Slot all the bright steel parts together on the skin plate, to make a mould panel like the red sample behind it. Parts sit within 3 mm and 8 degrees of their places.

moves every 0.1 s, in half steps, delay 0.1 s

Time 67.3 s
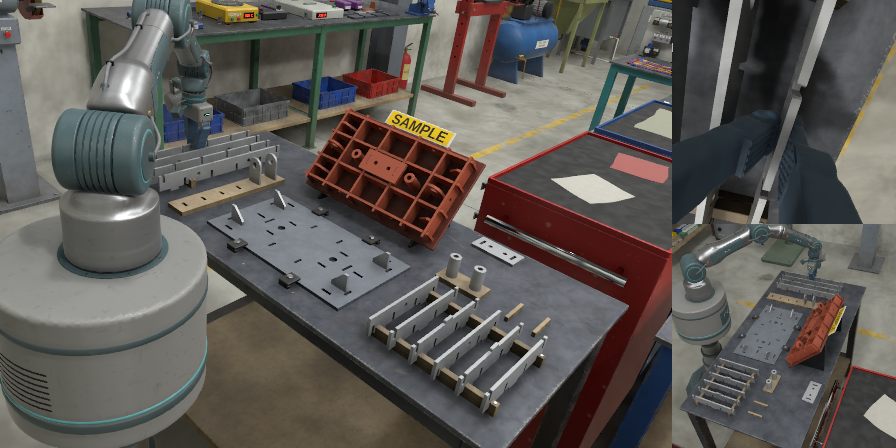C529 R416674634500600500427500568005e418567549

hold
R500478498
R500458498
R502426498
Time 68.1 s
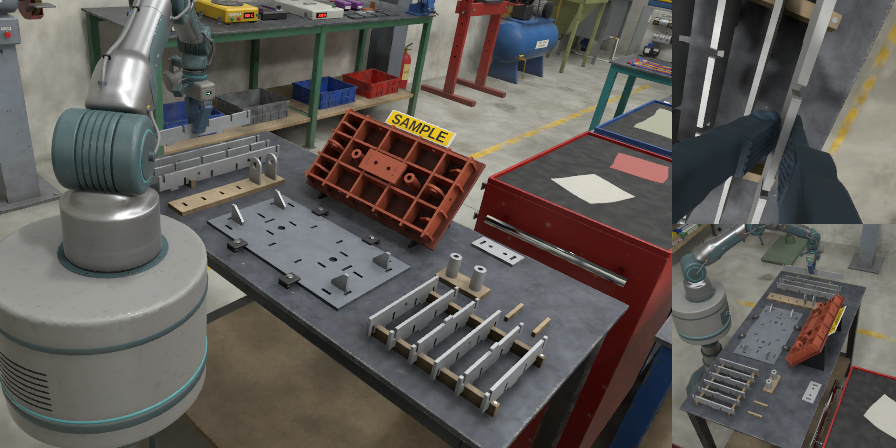C529 R419655627500600501421499561005e420548541

R551480400498468500500
R551494396498466500500
R551494396498466500500
R551492398496466500500
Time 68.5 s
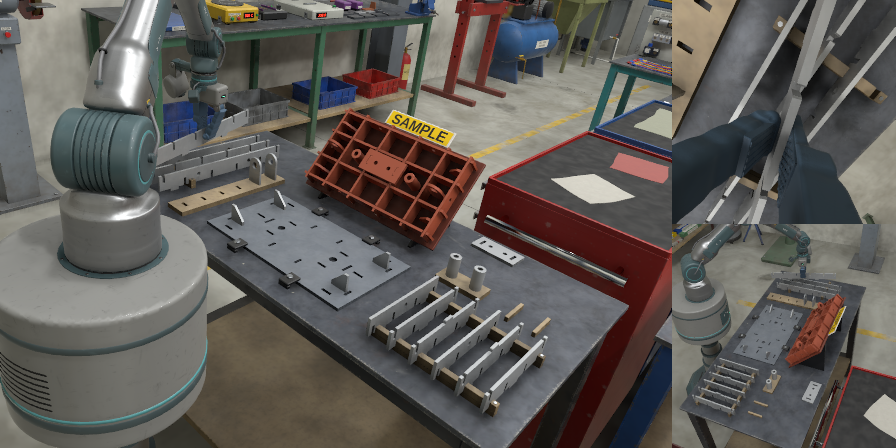C529 R430654606500600502408499539005e425532529

R555492397496466500500
R559492399498466498500
R564492403498464498500
R568492407498464500500
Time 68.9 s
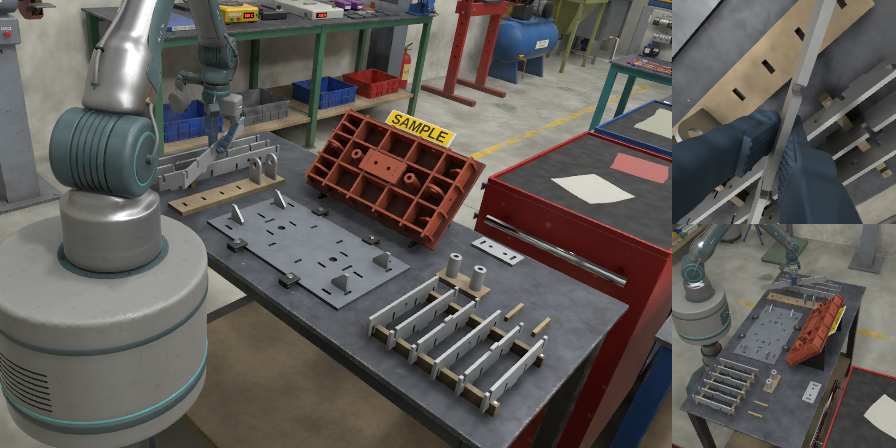C529 R442653586500600501401500513005e431522518

R572494411498464500500
R578494414498464500500
R580494418498464498500
R587494422498464498500
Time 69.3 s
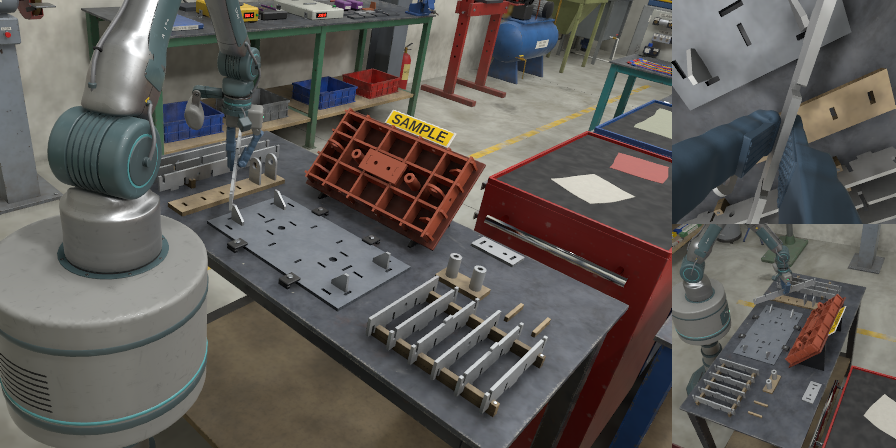C529 R458653568499600501401499484005e439516509

R589494426498464498500
R593492432498466498500
R597494437498466498500
R599494441498464498500
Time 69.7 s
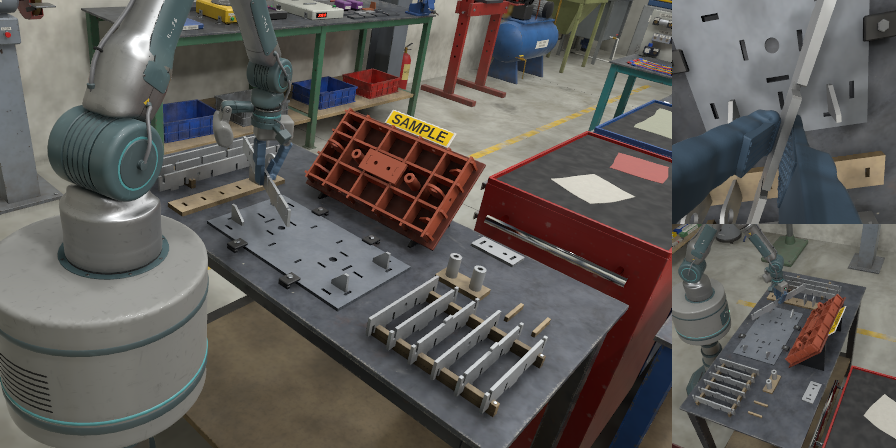C529 R477653553499600501409500458005e449514502

R600494443500464498500
R600494443500466498500
R598498443500466498500
R584518450498470498500
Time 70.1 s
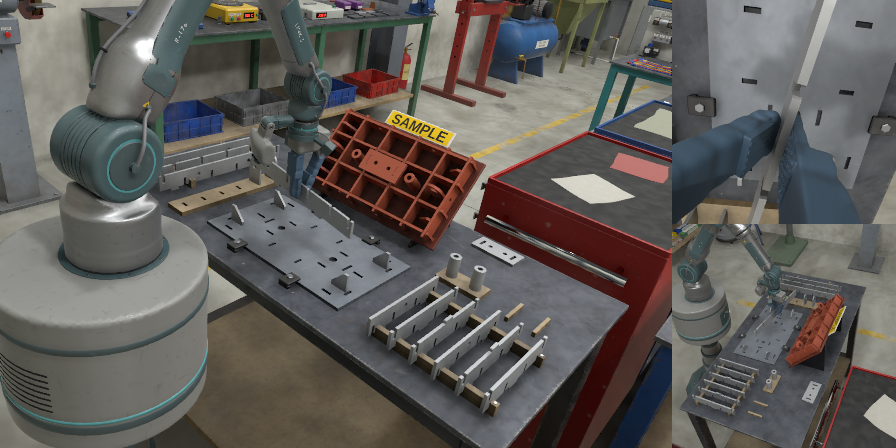C529 R498654541499600501424500435005e459515496

R564542461498478498500
R535560480498488498500
R512564493
R500550500
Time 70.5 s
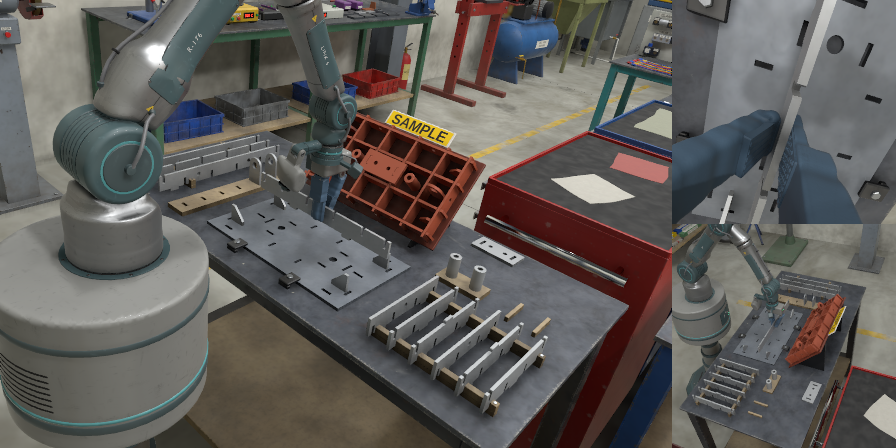C529 R507666536499600500432499427005e470522500

R498532500
R498512500
hold
hold
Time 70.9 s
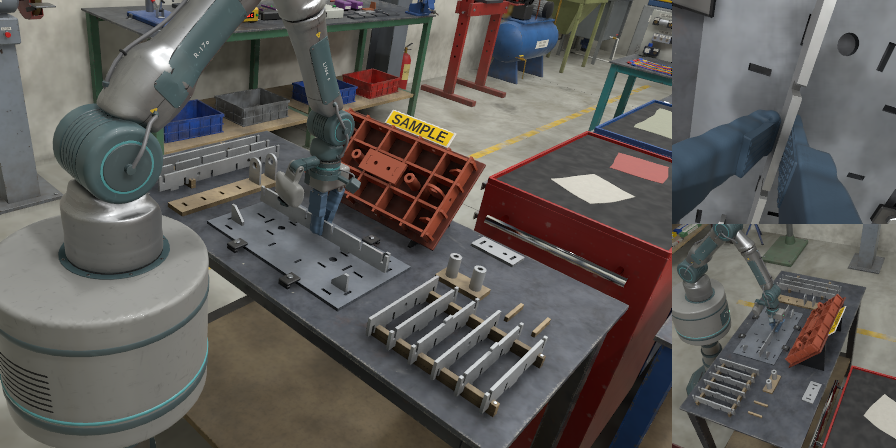C529 R507671536500600500432500427005e472525502

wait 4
R496494500
hold
R496494500
hold
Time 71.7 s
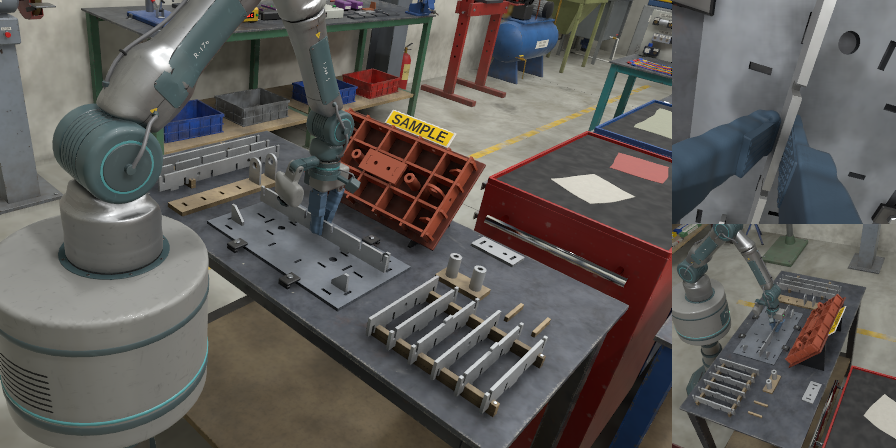C529 R507671536500600500432500427005e472525502

hold
R498494500
R498496500502500498500
hold
R498496498
R498498498
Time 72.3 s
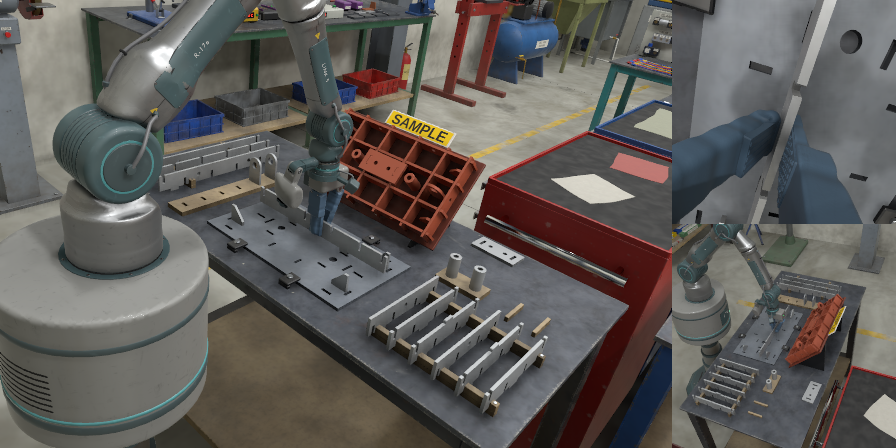C529 R507672536500600500432501427005e472526502

R498502500
R498502500
R498502500
R496504498
